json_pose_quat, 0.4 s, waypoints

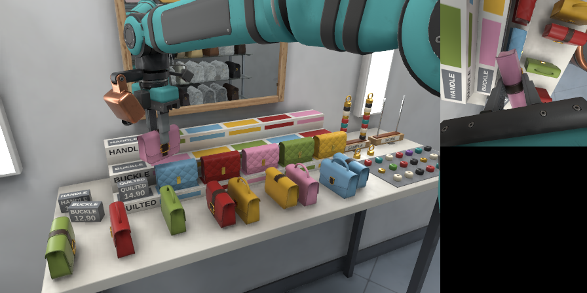R 736 212 180, 0 1 -100, -91 -42 0, 30. Base. Camera 77 345 436, 84 -37 -40, -41 -91 -1
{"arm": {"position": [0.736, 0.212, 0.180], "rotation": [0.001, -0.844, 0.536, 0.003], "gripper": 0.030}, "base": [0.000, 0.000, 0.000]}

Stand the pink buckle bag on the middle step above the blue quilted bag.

{"arm": {"position": [0.797, 0.179, 0.167], "rotation": [0.000, -0.707, 0.707, 0.001], "gripper": 0.000}}
